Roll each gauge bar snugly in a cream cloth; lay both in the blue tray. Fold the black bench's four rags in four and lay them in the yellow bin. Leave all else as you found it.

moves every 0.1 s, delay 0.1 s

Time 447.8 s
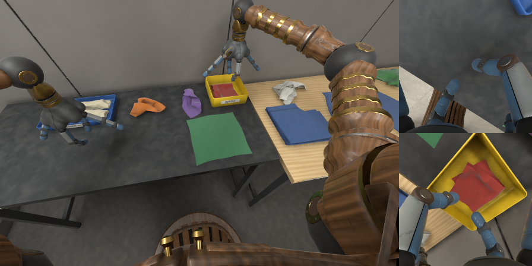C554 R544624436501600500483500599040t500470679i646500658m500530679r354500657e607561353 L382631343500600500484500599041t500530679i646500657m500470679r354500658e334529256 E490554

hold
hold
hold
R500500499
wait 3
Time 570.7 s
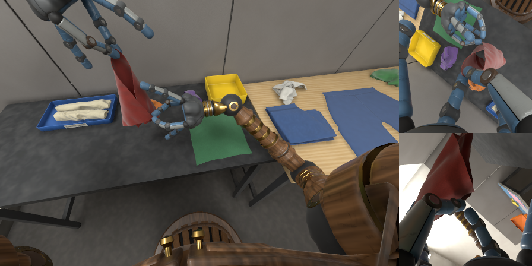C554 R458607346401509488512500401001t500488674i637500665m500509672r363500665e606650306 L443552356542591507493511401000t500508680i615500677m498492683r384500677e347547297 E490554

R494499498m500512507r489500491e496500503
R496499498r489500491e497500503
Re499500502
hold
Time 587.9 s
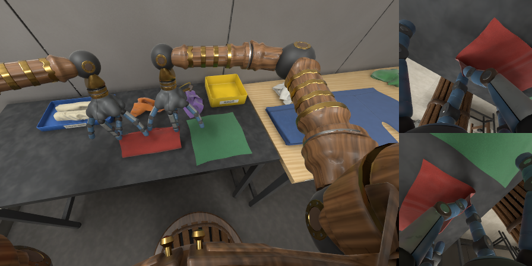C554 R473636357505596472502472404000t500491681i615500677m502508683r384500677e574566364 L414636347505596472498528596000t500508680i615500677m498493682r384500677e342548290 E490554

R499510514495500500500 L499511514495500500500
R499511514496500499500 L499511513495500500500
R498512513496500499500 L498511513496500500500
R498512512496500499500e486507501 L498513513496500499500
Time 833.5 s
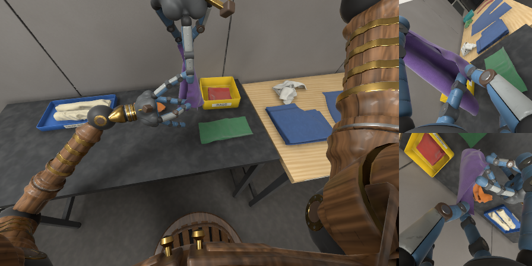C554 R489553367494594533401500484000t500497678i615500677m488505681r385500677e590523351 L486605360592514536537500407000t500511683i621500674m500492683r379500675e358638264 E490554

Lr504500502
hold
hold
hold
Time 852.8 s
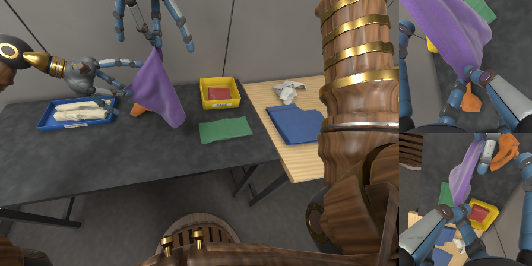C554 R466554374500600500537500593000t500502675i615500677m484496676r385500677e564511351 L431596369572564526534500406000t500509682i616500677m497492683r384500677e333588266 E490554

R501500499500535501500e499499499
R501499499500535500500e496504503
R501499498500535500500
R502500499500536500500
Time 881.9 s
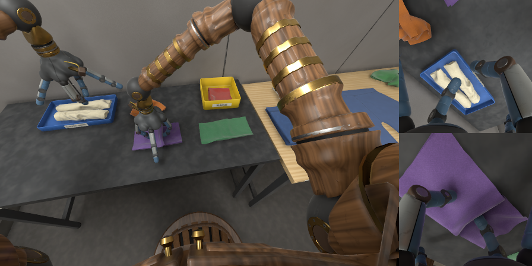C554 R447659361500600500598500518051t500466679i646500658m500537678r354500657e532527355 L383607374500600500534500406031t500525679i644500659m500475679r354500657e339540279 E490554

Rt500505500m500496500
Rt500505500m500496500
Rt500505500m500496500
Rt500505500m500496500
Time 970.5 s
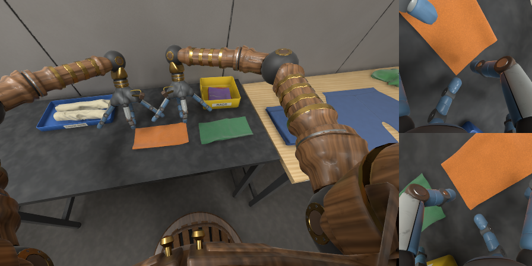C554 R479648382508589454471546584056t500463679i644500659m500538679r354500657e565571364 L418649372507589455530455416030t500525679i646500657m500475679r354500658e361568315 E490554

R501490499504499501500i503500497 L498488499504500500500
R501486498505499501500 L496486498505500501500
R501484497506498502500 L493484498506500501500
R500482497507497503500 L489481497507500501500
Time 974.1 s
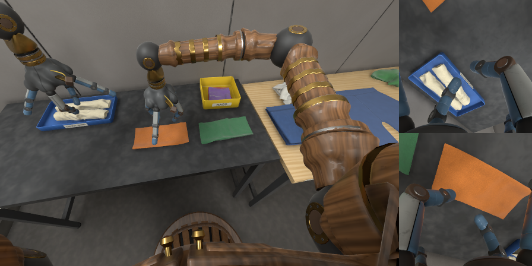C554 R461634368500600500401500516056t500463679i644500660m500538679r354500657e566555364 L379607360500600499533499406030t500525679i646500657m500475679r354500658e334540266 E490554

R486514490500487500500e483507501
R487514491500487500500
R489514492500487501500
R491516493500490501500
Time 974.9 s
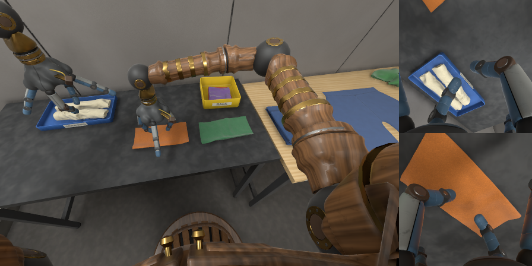C554 R452649362500600500401500486056t500463679i644500660m500538679r354500657e555564365 L380606360500600499533499406030t500525679i646500657m500475679r354500658e334540266 E490554

R502509499500499500500
R502504499
R501501499
hold
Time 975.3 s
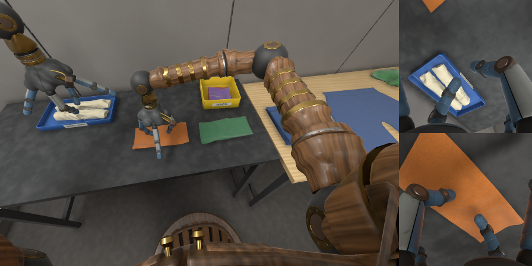C554 R452653362500600500401500485056t500463679i644500660m500538679r354500657e555565365 L380607360500600499533499406030t500525679i646500657m500475679r354500658e334540267 E490554

hold
R501503499
R501508499
R501509499
R501508500
R501505500
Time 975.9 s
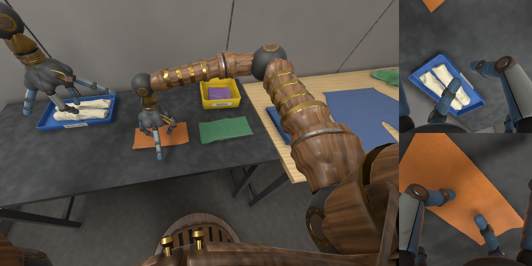C554 R452655362500600500401500485056t500463679i644500660m500538679r354500657e555567365 L380607360500600499533499406030t500525679i646500657m500475679r354500658e334540267 E490554

hold
hold
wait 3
R501498499
hold
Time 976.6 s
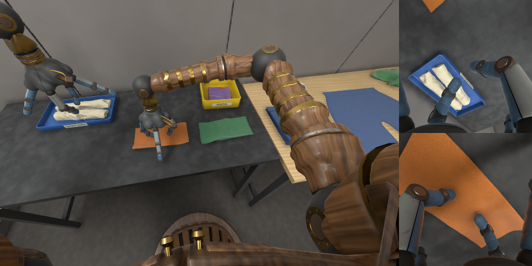C554 R452657362500600500401500485056t500463679i644500660m500538679r354500657e555568365 L380607360500600499533499406030t500525679i646500657m500475679r354500658e334540267 E490554

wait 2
R501500499
R501501499
R501502500
hold
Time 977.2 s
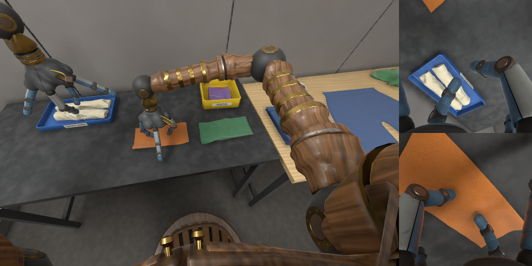C554 R452657362500600500401500485056t500463679i644500660m500538679r354500657e555568365 L380607360500600499533499406030t500525679i646500657m500475679r354500658e334540267 E490554

R501500499
R501500499
R501501499
R501502499
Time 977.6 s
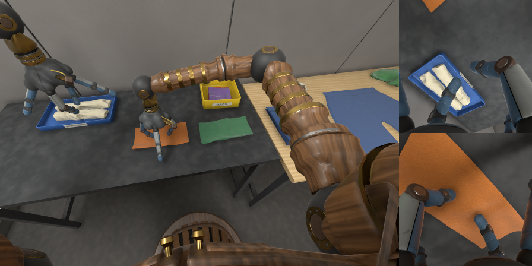C554 R452658362500600500401500485056t500463679i644500660m500538679r354500657e555569365 L380607360500600499533499406030t500525679i646500657m500475679r354500658e334540267 E490554

R502503499
hold
R501502499t500499500
hold
Rm499500501
Rt500499501m499501501
Rt500501500i502500498m500498500r501500501
Rt500505499i499500501m500493498r506500505
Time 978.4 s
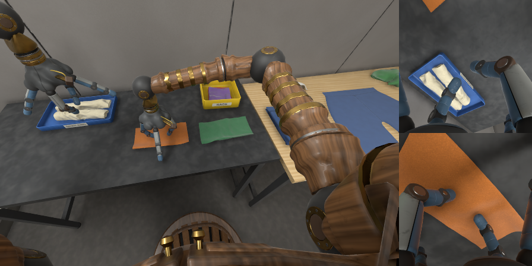C554 R452658363500600500401500485055t500462679i644500660m500537678r354500657e555569365 L380607360500600499533499406030t500525679i646500657m500475679r354500658e334540267 E490554

R502502499i495500504m500494498r507500506
Rt500503499i494500505m500497499r508500506
Ri496500503r508500506
Rt500499501m500501501
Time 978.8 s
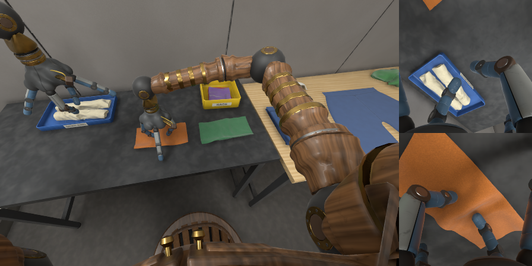C554 R452658362501600500401501485045t500467677i638500664m500532677r362500664e555569365 L380607360500600499533499406030t500525679i646500657m500475679r354500658e334540267 E490554

Ri501500499m500502501r502500502
Rt500502499i500500499m500497499
Rt500507497i497500502m500490496r504500502
Rt500509496i492500506m500486494r505500503
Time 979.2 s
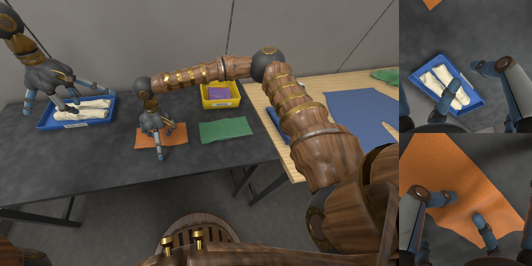C554 R452658362501600500401501485043t500468677i637500665m500531677r365500667e555569365 L380607360500600499533499406030t500525679i646500657m500475679r354500658e334540267 E490554

R501501499i492500505r507500505
Rt500505499i492500505r508500505
R501500499i492500505m500497500r508500505
R501500499t500503500i492500505m500498500
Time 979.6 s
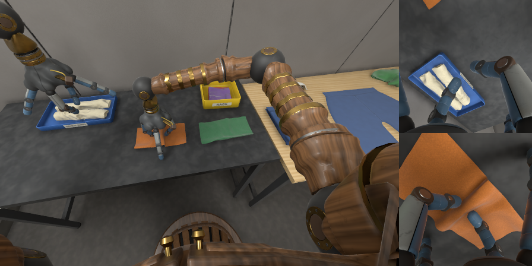C554 R452659362500600500401500485022t500477674i628500671m500518671r374500672e555570365 L380607360500600499533499406030t500525679i646500657m500475679r354500658e334540267 E490554

R501501499i492500504m500497500r504500502
Rt500503500i495500502m500497500r503500501
R501501499i497500501m500497500r503500501
Rt500502500i496500501m500497499r503500501
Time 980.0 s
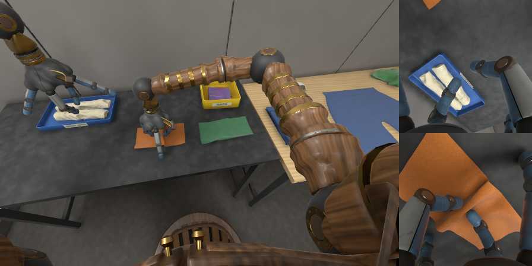C554 R452659362500600500401500485015t500481673i619500676m500516672r380500675e555570365 L380607360500600499533499406030t500525679i646500657m500475679r354500658e334540267 E490554

R501501499t500502500m500497499r504500502
R501502499m500497499
Ri499500501r503500501
Rt500501501m500498500
Rm500497500
Rt500502500
Rt500502500m500496498
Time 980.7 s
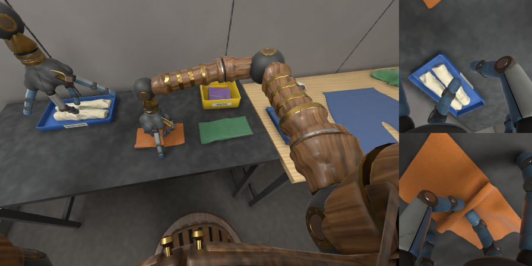C554 R452659362501600500401501485009t500484673i617500677m500513672r384500677e554570365 L380607360500600499533499406030t500525679i646500657m500475679r354500658e334540267 E490554

Rt500503500m500495498
R501501499
hold
Rt500503499m500496498
hold
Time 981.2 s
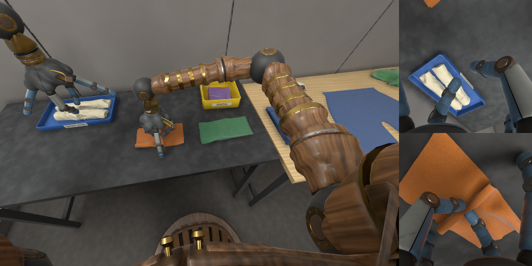C554 R452659362501600500401501485002t500487673i617500677m500509671r384500677e555570365 L380607360500600499533499406030t500525679i646500657m500475679r354500658e334540267 E490554

Rm500498500
hold
Rt500502500m500498500
R501502499m500497499
Rt500503499
R501502499t500503499
R501501499
Rt500503499
Rm500496499
hold
Rt500504498m500496498
Rt500504498m500496498
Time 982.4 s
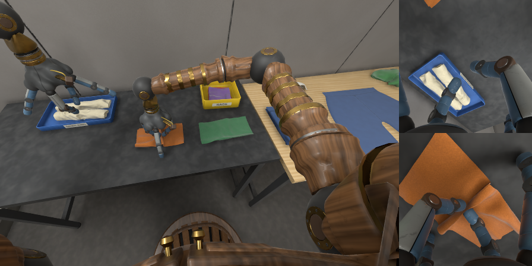C554 R452659362500600500401500485000t500488674i616500677m500508672r384500677e555570365 L380607360500600499533499406030t500525679i646500657m500475679r354500658e334540267 E490554

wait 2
R501499499
R501498499
R501497499
R501494499m500495498
R501492500
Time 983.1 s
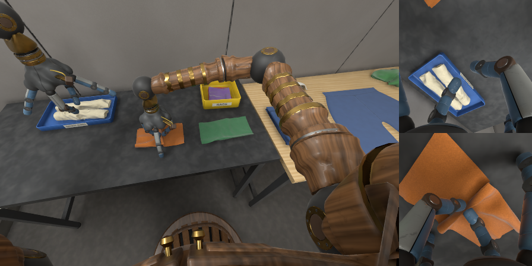C554 R452658362500600500401500485000t500488675i616500677m500507672r384500677e555569365 L380607360500600499533499406030t500525679i646500657m500475679r354500658e334540266 E490554

R501492500t500505498
R501492499m500495497
R501491499
R501491500t500506497m500494497
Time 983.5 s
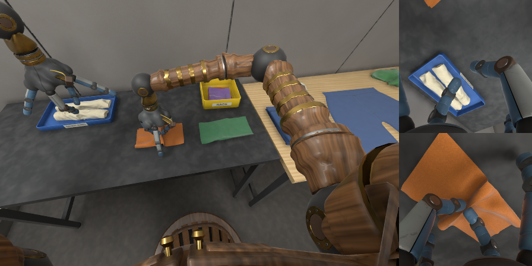C554 R452655362500600500401500485000t500488675i616500677m500507673r384500677e555568365 L380607360500600499533499406030t500525679i646500657m500475679r354500658e334540267 E490554

R501492500
R501492499500499501500
R501492499t500506497
R502492499500500500500m500493496
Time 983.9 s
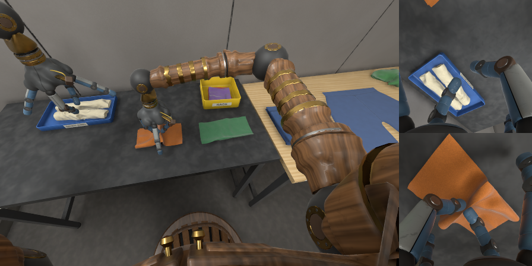C554 R452651362499600500401499484000t500488676i616500677m500507673r384500677e556567365 L380607360500600499533499406030t500525679i646500657m500475679r354500658e334540267 E490554

R501492499e498494501
R501493499t500507496
R501494499
R501495499
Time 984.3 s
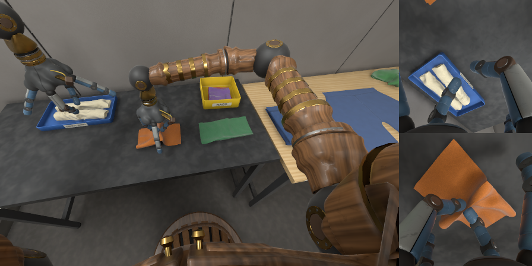C554 R452648362500600500401500485000t500488676i616500677m500507673r384500677e556564365 L380607360500600499533499406030t500525679i646500657m500475679r354500658e334540267 E490554

R501496499
hold
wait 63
Rt500505499i503500498r497500498
Rt500506498r495500497
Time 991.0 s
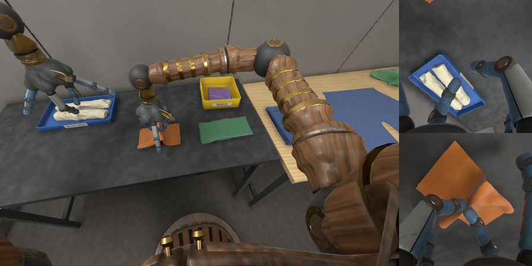C554 R452647362500600500401500485000t500488676i616500677m500507673r384500677e556564365 L380607360500600499533499406030t500525679i646500657m500475679r354500658e334540267 E490554

Rt500507497i504500497r494500497
Rt500509496i505500497r493500496
Ri506500497r494500496
Rt500509495i507500496m500493495r494500497
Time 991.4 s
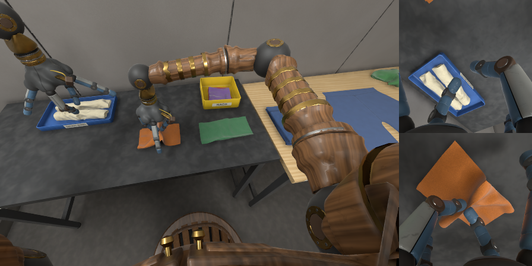C554 R452647362500600500401500485000t500489677i621500674m500508674r377500673e556564365 L380607360500600499533499406030t500525679i646500657m500475679r354500658e334540267 E490554

Rt500510494i506500497m500493495r494500496
Ri505500497r494500496
Ri504500497
Rt500510494r494500496
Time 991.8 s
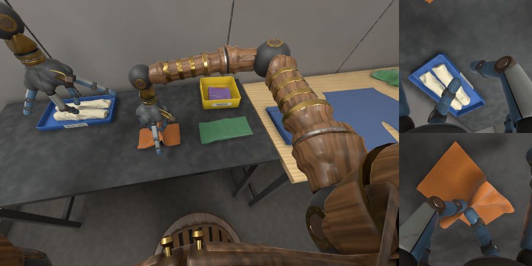C554 R452647362500600500401500485000t500490677i628500670m500510674r370500668e556564365 L380607360500600499533499406030t500525679i646500657m500475679r354500658e334540267 E490554

Ri504500497m500493495r494500496
Ri505500496r495500496
Rt500510494i505500496r496500496
Ri505500496r496500496
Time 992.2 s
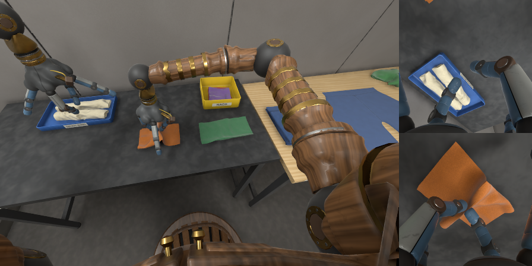C554 R452647362500600500401500485000t500491676i633500665m500510674r364500663e556564365 L380607360500600499533499406030t500525679i646500657m500475679r354500658e334540267 E490554

Rt500510494i506500496r496500497
Ri505500496m500493495
Rm500493496
Rt500510494
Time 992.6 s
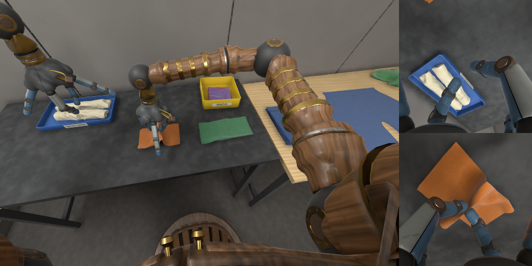C554 R452647362500600500401500485000t500492676i639500661m500511674r360500661e556564365 L380607360500600499533499406030t500525679i646500657m500475679r354500658e334540267 E490554

Rt500510494
Rm500493496
R501498500t500511494
R501496500
R501494499t500511493
R501492499t500512493m500493496
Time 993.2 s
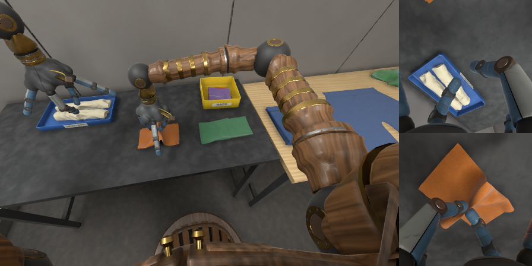C554 R452646363500600500401500485000t500493677i639500661m500512674r360500661e556564365 L380607360500600499533499406030t500525679i646500657m500475679r354500658e334540266 E490554

R501491499t500512492
R502490499
R502489499t500512492m500493496
R501488499
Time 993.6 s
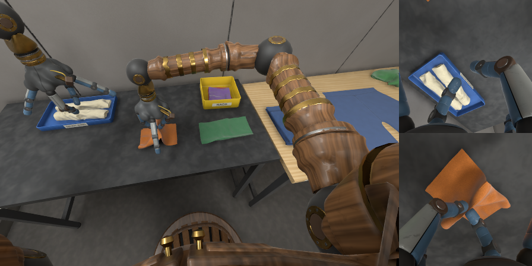C554 R452643363500600500401500485000t500494676i639500661m500513674r360500661e556562365 L380607360500600499533499406030t500525679i646500657m500475679r354500658e334540267 E490554

R501488499
R501488499e499494500
R501489499e498493499
R501491499e497494499
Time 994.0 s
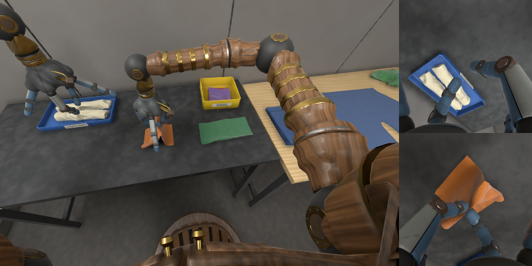C554 R452639362500600500401500485000t500494676i639500661m500513674r360500661e557561365 L380608360500600499533499406030t500525679i646500657m500475679r354500658e334541266 E490554

R501493499
R501493500
R502497499
hold
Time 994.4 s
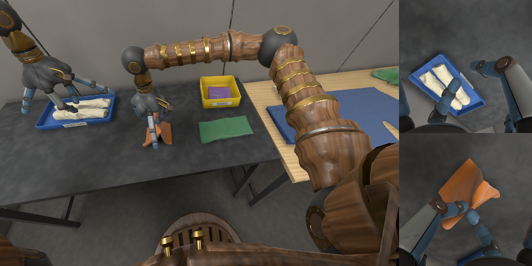C554 R452634363500600500401500485000t500494676i639500661m500513674r360500661e557555365 L380605360500600499533499406030t500525679i646500657m500475679r354500658e334539266 E490554

R501499499
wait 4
R501499499
hold
hold
hold
R502494499e498494500
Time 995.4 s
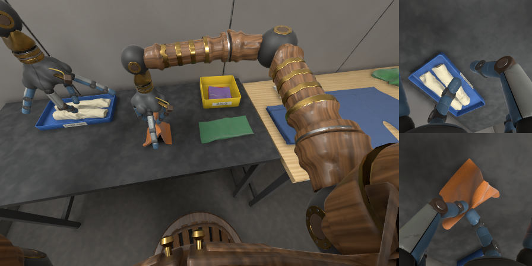C554 R452633363500600500401500485000t500494676i639500661m500513674r360500661e557555365 L380605360500600499533499406030t500525679i646500657m500475679r354500658e334539266 E490554

R503487500500502500500
R503481500500503500500
R505479501500503500500
R509479502500505500500
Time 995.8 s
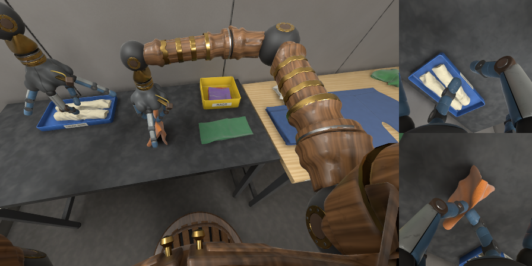C554 R453629363500600500401500487000t500494676i639500661m500513674r360500661e557554365 L380607360500600499533499406030t500525679i646500657m500475679r354500658e334540267 E490554

R513483503500508500500
R517490505500510500500
R519495505500510500500e516496499
R520497505500511500500e517497499
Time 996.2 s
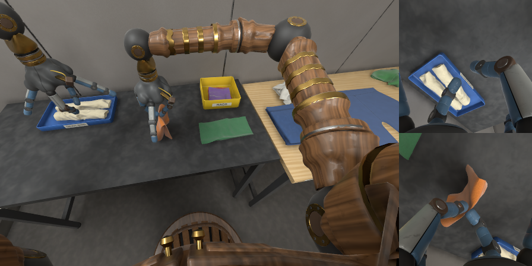C554 R459623365500600500400500500000t500494676i639500661m500513674r360500661e562550364 L380607360500600499533499406030t500525679i646500657m500475679r354500658e334540267 E490554

R520498505500511500500e516499499
R520499506499511500500e517498498
R521498505499511500500e516500498
R521498505500511500500e516501498
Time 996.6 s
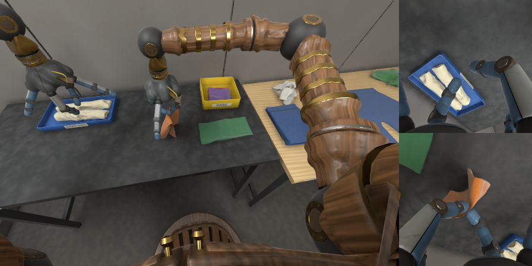C554 R467623368500600500402500517000t500494676i639500661m500513674r360500661e571549363 L380608360500600499533499406030t500525679i646500657m500475679r354500658e334540267 E490554

R521498506500510500500e517499497
R520498506500510500500e515499497
R520498505500511500500e515500497
R520499505500511500500e517498496
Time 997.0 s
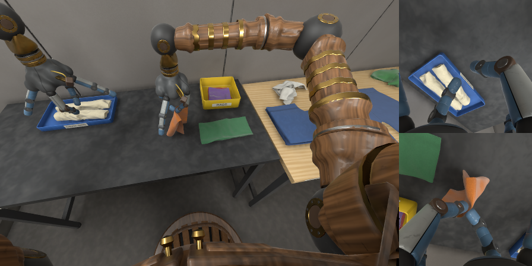C554 R476622370499600500406499533000t500494676i639500661m500513674r360500661e579548361 L379607360500600499533499406030t500525679i646500657m500475679r354500658e334541266 E490554

R521499506500511500500
R521498506500511499500
R520498505500510500500
R520499505500510500500
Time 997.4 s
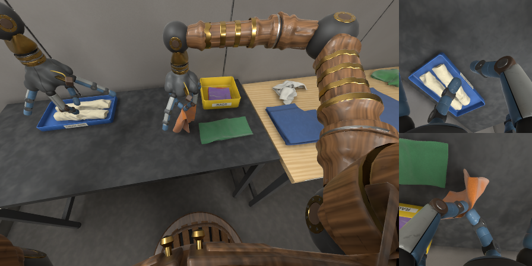C554 R484622373500600500413500549000t500494676i639500661m501513674r360500661e587546359 L379607360500600499533499406030t500525679i646500657m500475679r354500658e334540266 E490554

R521499505500511500500
R521499505500511500500
R521499506500511500500e516497494
R520500506500511500500
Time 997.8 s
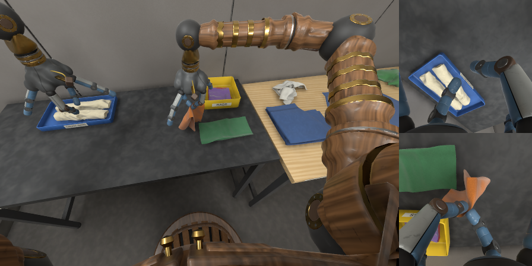C554 R494622376499600500424499565000t500494676i639500661m501513674r360500661e597546356 L379607360500600499533499406030t500525679i646500657m500475679r354500658e334540266 E490554

R521500506500511500500
R521501506500511500500
R521500506500511500500
R521501506500511499500e513499494
